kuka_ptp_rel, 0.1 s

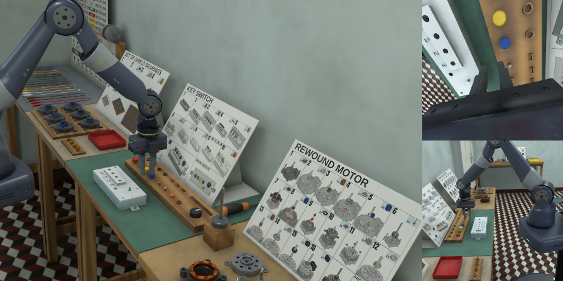R joints 34 45 87 0 48 71, 448 -258 72, 0 0 -100, 97 -26 0, 23. Torso joints 512. Base. Camera -453 -1259 747, 71 59 -38, 66 -75 8

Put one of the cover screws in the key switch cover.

PTP_REL {A1 0.22, A2 1.73, A3 -2.68, A4 0.00, A5 0.95, A6 -0.22}
